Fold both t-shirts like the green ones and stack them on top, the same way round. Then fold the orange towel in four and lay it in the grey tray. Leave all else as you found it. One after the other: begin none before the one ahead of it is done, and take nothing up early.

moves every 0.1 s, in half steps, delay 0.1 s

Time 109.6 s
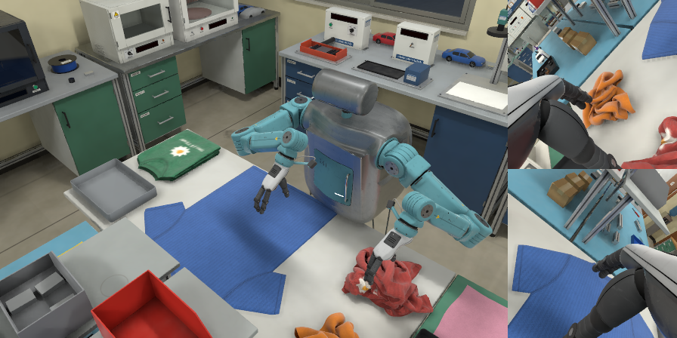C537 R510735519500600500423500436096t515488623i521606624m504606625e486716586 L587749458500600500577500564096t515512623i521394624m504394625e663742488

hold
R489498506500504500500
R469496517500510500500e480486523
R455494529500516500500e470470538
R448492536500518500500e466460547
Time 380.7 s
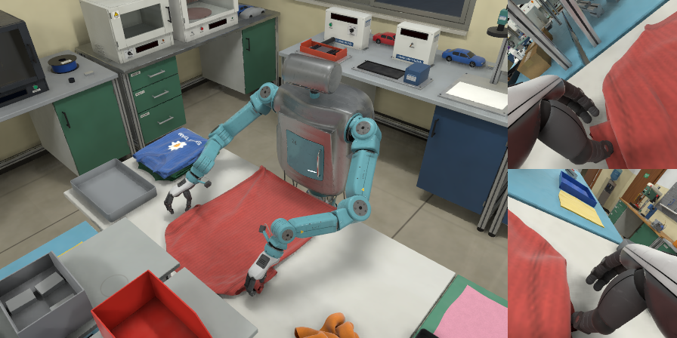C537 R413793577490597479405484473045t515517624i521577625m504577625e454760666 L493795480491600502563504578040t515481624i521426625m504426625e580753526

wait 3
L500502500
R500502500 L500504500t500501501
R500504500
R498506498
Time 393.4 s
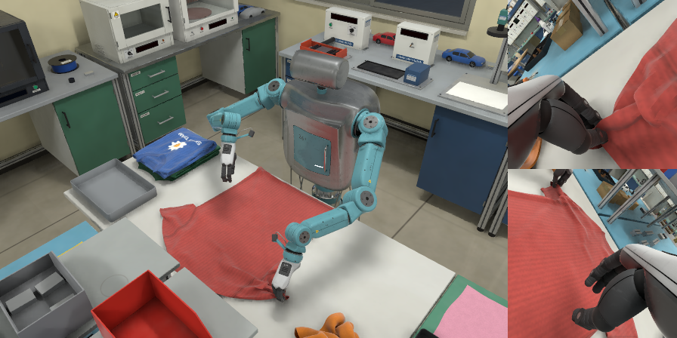C537 R469761592500600501476500403036t515521624i521572626m504572625e452744677 L513795469498600496544504590000t515466624i521450626m505451626e586749534

L489500490 B493500500
L493500493 B496500500
hold
hold
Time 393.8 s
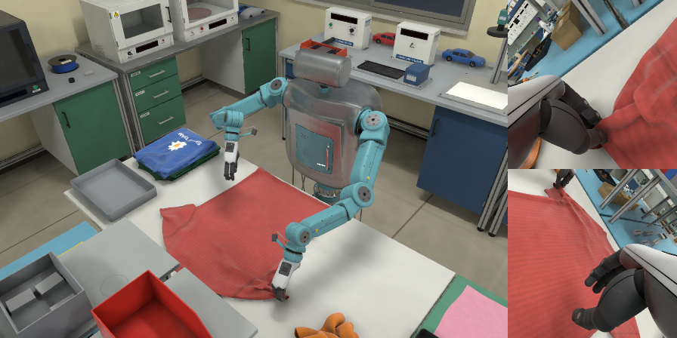C537 R471761594500600501476500403036t515521624i521572626m504572625e455744679 L513795469498600496544505590000t515466624i521450626m505451626e584747536

hold
hold
R504500499
R519500495500492500500
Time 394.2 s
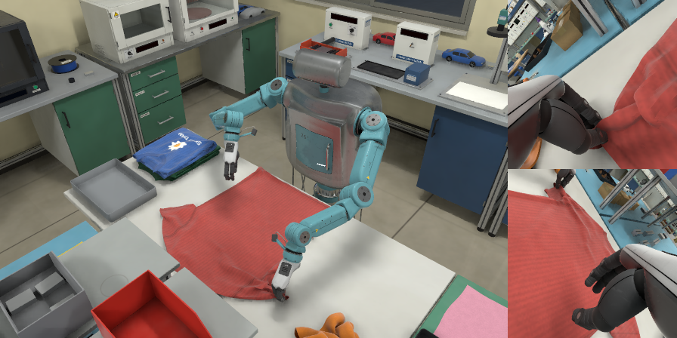C537 R471761594500600501476501403036t515521624i521572626m504572625e455744679 L513795469498600496544505590000t515466624i521450626m505451626e584747536

R540500490500486500500
R555502485500480500500 L500500500
R564504482500478500500
R570504481500474500500
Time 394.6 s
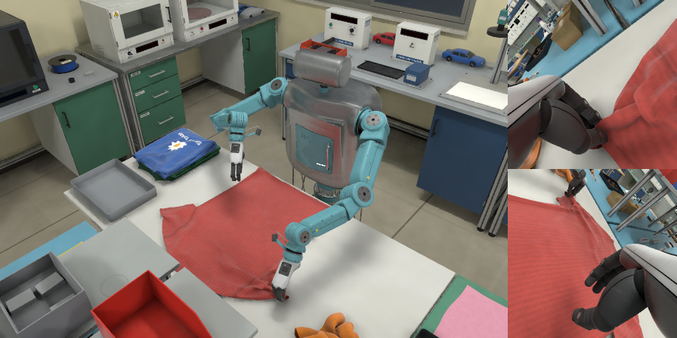C537 R478761592500600501485500401036t515521624i521572626m504572625e455746675 L513795469498600496544505590000t515466624i521450626m505451626e584747536

R574506479500472500500
R580508478500470498500
R585510477500470498500
R589512474500468500500
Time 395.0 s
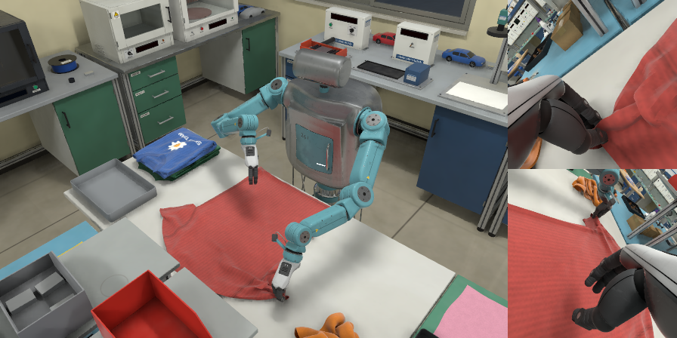C537 R494762588500600501505501400036t515521624i521572626m504572625e458748666 L513795469498600496544505590000t515466624i521450626m505451626e584747536

R592512472498466500500
R594514472498466498500
R594516472500466498500
R594518472500468500500
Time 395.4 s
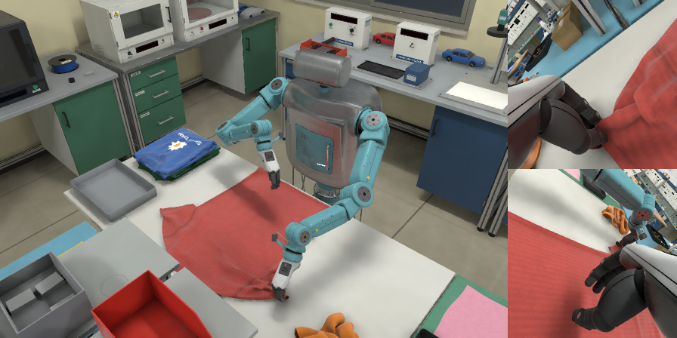C537 R514765582500600500529500404036t515521624i521572626m504572625e464751654 L513795469498600496544505590000t515466624i521450626m505451626e584747536

R594518472498470500500
R594522472498474500500
R592528472500478500500
R587534473500480498500
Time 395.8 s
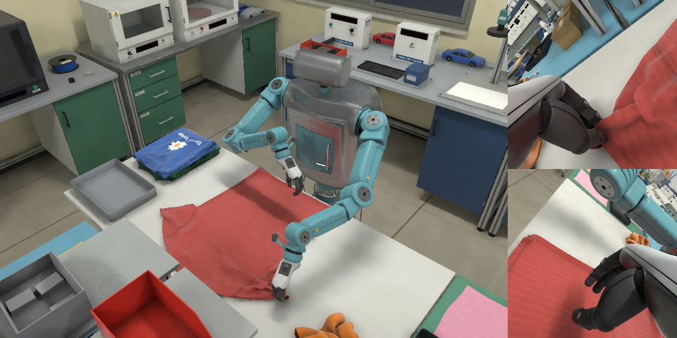C537 R534769576499600500550500413036t515521624i521572626m504572625e474752641 L513795469498600496544505590000t515466624i521450626m505451626e584747536

R583538475498480498500
R579538476498482500500
R575538476498484500500e540496464
R571536477500484498500e526478464
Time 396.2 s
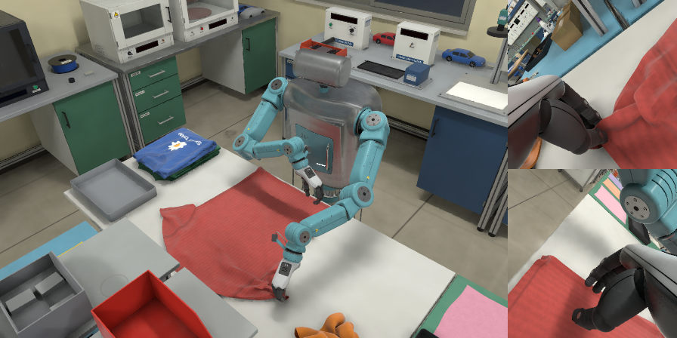C537 R552777571500600500562500421036t515521624i521572626m504572625e485755632 L513795469498600496544505590000t515466624i521450626m505451626e584747536

R562534480500484498500e520468465
R553532482498488500500e521470469
R545528487498490500500e520476475
R526516492e512486486
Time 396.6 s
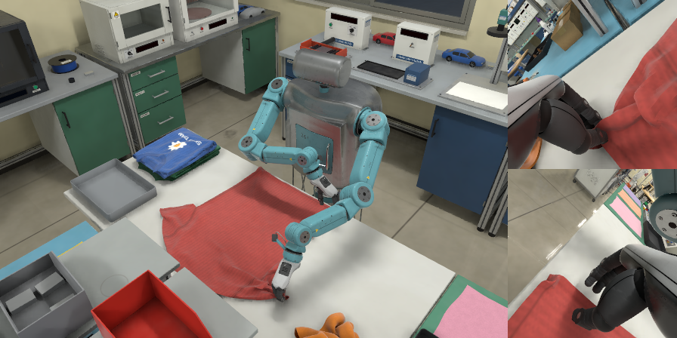C537 R566785567500600500570501429036t515521624i521572626m504572625e491750625 L513795469498600496544505590000t515466624i521450626m505451626e584746536

hold
hold
hold
R502510498t500503500i500496500m500498500
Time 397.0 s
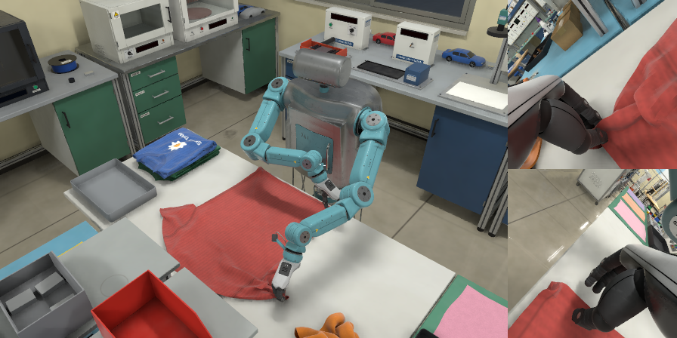C537 R569787566500600500572500430036t515521624i521572626m504572625e492748623 L513795469498600496544505590000t515466624i521450626m505451626e584746536

R504522499t500504499i500496499m500499500
R506530499t501513497i500490498m500496499
R509532497t500503500i500498500m500497500
R507530497t501508499i500494499m500497500
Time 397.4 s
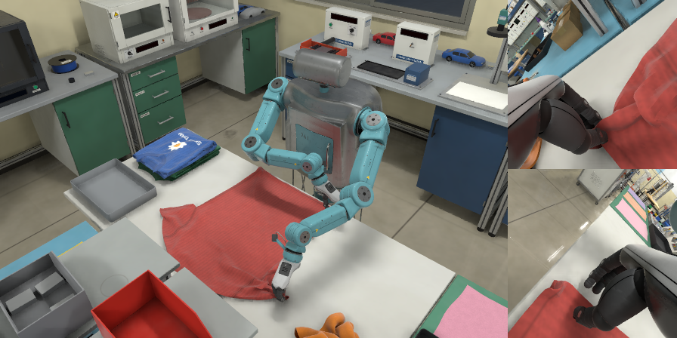C537 R570791565500600500572500430028t515526624i521568625m504570625e494750624 L513795469498600496544505590000t515466624i521450626m505451626e584746536

R504526499t499496502i500503501m500500501
Rm500500501
R502504500
R500500500t500498500
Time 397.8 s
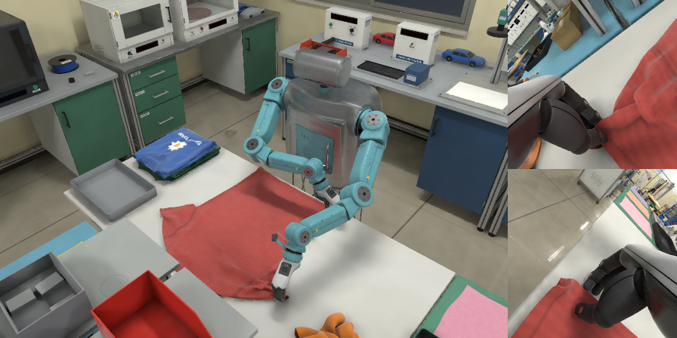C537 R571796565500600500572500430024t515528624i521566625m504568625e495752624 L513795469498600496544505590000t515466624i521450626m505451626e584746536

hold
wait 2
R500502500
R500506500
R500510500
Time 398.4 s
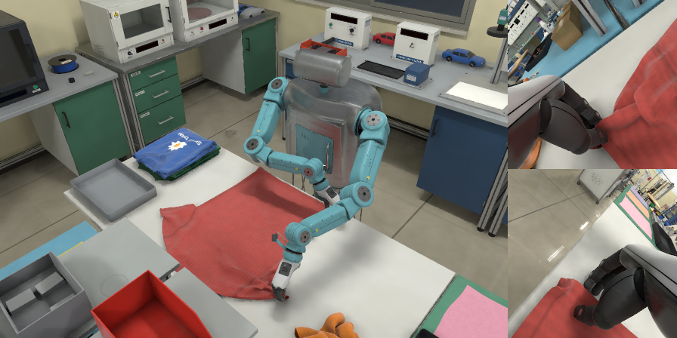C537 R571796565500600500572500430027t515526624i521568625m504568626e495752624 L513795469498600496544505590000t515466624i521450626m505451626e584746536

R500512500
R500514500
hold
R498512500
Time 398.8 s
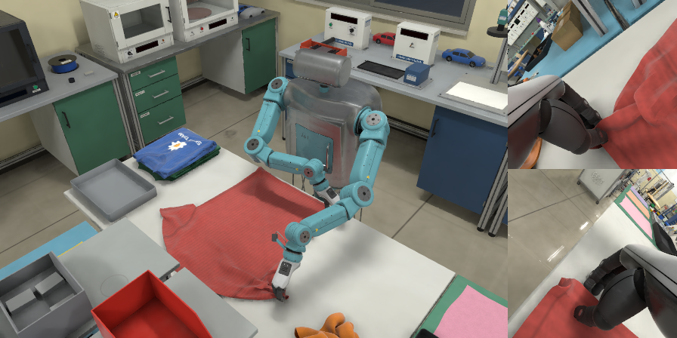C537 R571797565500600500572500430027t515525624i521568625m504568626e496752624 L513794469498600496544505590000t515466624i521450626m505451626e584746537

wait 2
Rt500504501i500495500m500494500
R498510502
R495510503t500505500i500494500m500494499
Rt501506500i500494500m500494500
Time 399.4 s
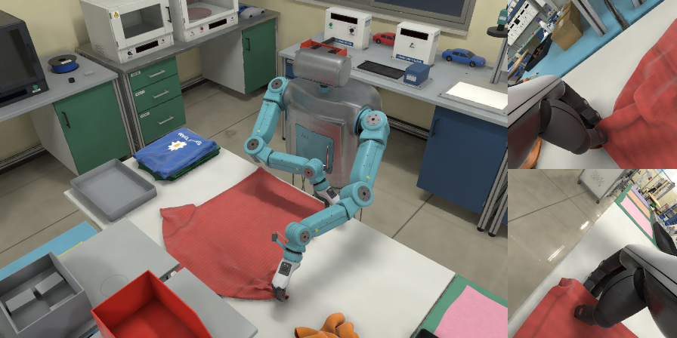C537 R571796565500600500572500430021t514527625i521564626m504563626e496752624 L513795469498600496544505590000t515466624i521450626m505451626e584746537

R496510501t501506500i500494500m500494500
Rt501501500i500494500m500495500
R496508501i500494500m500494500
Ri500494500m500494500
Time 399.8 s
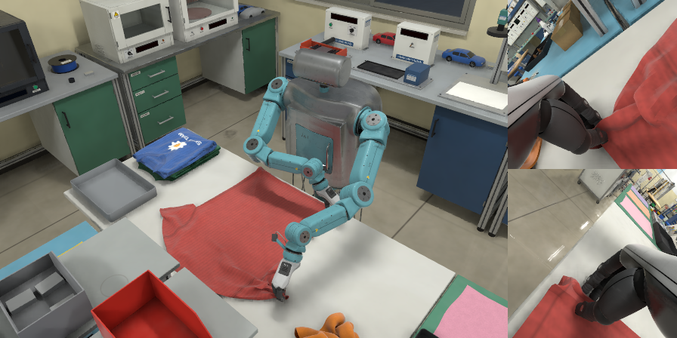C537 R571796566500600500572500430012t515530625i521557626m504557626e495752625 L513795469498600496544505590000t515466624i521450626m505451626e584746536

R495508503i500493500m500494500
Ri500493499m500494499
R497510504t500501500
R497510504t501511498i499492497m500496498
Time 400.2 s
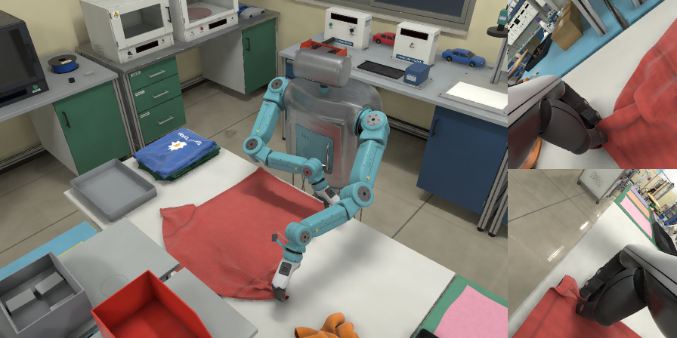C537 R570797566500600500572500430004t515531624i521550626m504551626e494753625 L513795469498600496544505590000t515466624i521450626m505451626e584746536

Rt502522493i498486494m501493496
Rt504529489i498481491m501491495
Rt504527489m501491496
Ri499482491
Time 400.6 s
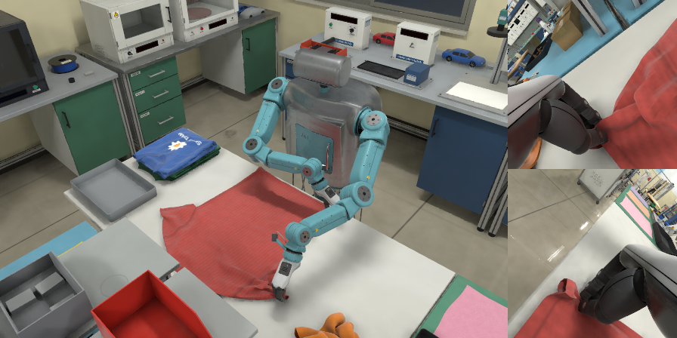C537 R570797566500600500572500430000t514535624i519547625m505548624e494753625 L513794469498600496544505590000t515466624i521450626m505451626e584746536

Rt505527488m500491495
Rt504528488i498482491
R498508502m498490495
hold
hold
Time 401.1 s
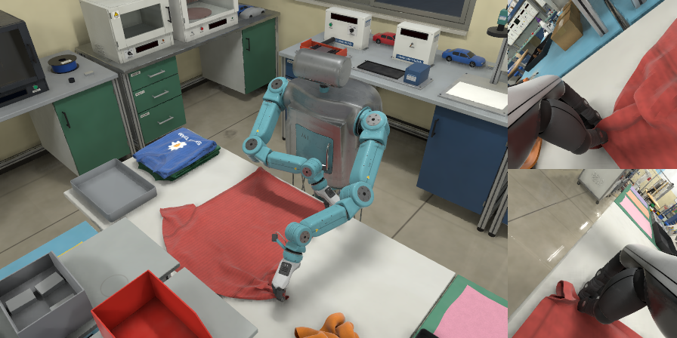C537 R570797566500600500572500430000t515535624i521546624m508548625e494753625 L513795469498600496544505590000t515466624i521450626m505451626e584746536

hold
R497502504500500498500 L498484502500502500500
R495494503498500498500 L498466502498504502500
R495484503497500495500t504529488 L495454505498506502500
R495478503497500495500 L492450509498508502500
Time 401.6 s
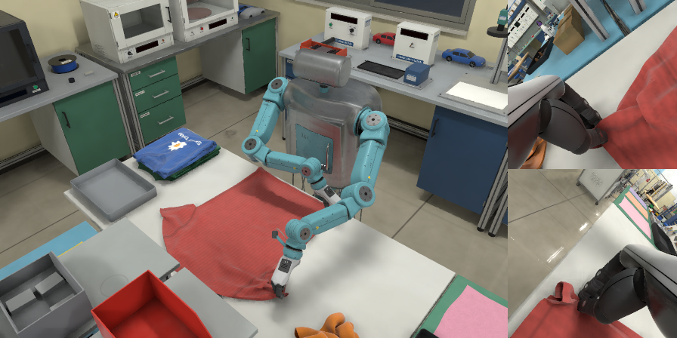C537 R569796567501600499572498430000t515535624i521546624m508548625e493753626 L513790470497600495545506589000t515466624i521450626m505451626e585746536

R495476505495498495500 L486446514498508502500
R492476509495498495500i497482491 L483446518498508502500
R490474511495500495500 L476444524498508502500
R488472512495500495500 L471444530497510504500
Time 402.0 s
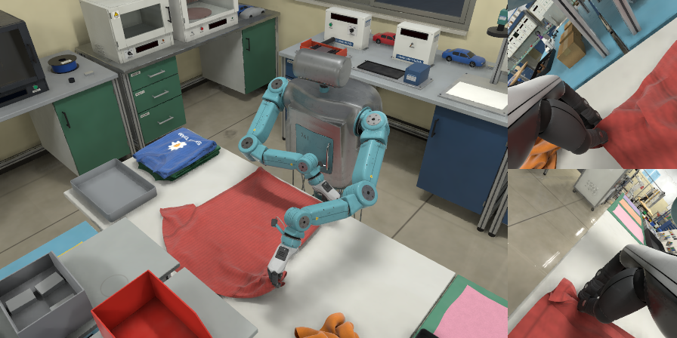C537 R568790568505600495572493431000t515535624i521546624m508548626e490753628 L509778473496600493551508586000t515466624i521450626m505451626e586744534

R484474514495500495500m497489494 L464448535497510504500
R483476516497500493500 L459452538498510502500
R481478517497500493500 L452456545498510502500
R478480521495500493500 L449460551498510502500
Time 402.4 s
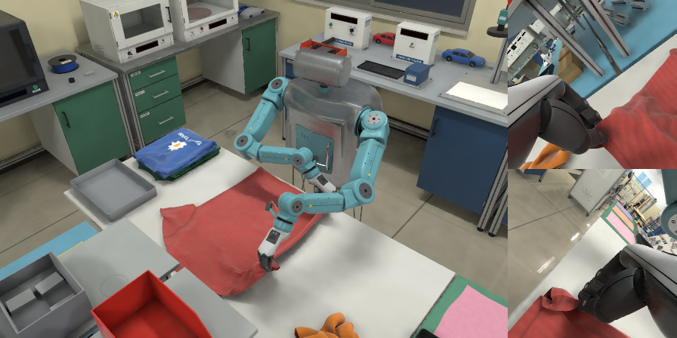C537 R565785571509599492572488431000t514536624i521546624m506547625e485752631 L501767480493599491557511582000t515466624i521450626m505451626e583741534

R478484523495500495500 L447464552497508504500
R478486523495500495500 L444472556497508504500
R476488523495500493500 L442480560497510504500e466490513
R474490522495500493500 L440486559497510504500
